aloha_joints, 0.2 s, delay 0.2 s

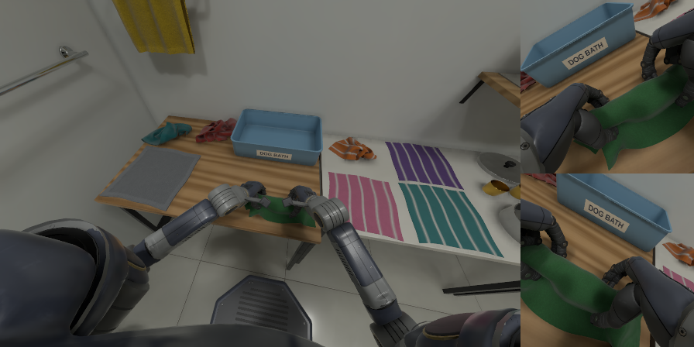R joints 63 17 -94 110 7 -67 38, 441 -51 17, 2 26 -96, 100 7 4, 50, tips 16 2 124, 24 67 126, 7 67 126, -10 42 56, -22 42 51. L joints 68 31 -105 112 13 -64 48, 432 71 16, 2 -26 -97, -100 9 -4, 26, tips 16 -26 124, 24 -70 125, 6 -64 124, -10 -43 56, -22 -42 51. Torso joints 503. Base. Head 10 52. Camera 106 13 618, 61 11 -79, 17 -98 0
[1.189, 0.539, -1.830, 1.962, 0.235, -1.108, 0.832, 0.27, 0.016, -0.026, 0.124, 0.024, -0.070, 0.125, 0.006, -0.064, 0.124, -0.010, -0.043, 0.056, -0.022, -0.042, 0.051, 1.106, 0.295, -1.639, 1.923, 0.129, -1.177, 0.660, 0.52, 0.016, 0.002, 0.124, 0.024, 0.067, 0.126, 0.007, 0.067, 0.126, -0.010, 0.042, 0.056, -0.022, 0.042, 0.051, 0.503, 0.000, 0.000, 0.000, 0.176, 0.906]

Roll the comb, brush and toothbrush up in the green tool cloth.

[1.186, 0.541, -1.824, 1.969, 0.239, -1.114, 0.831, 0.11, 0.016, -0.033, 0.122, 0.023, -0.064, 0.124, 0.006, -0.062, 0.124, -0.011, -0.043, 0.055, -0.022, -0.042, 0.051, 1.099, 0.297, -1.632, 1.924, 0.131, -1.181, 0.658, 0.37, 0.016, 0.017, 0.124, 0.023, 0.058, 0.124, 0.006, 0.060, 0.123, -0.011, 0.043, 0.056, -0.022, 0.042, 0.051, 0.503, 0.000, 0.000, 0.000, 0.178, 0.904]
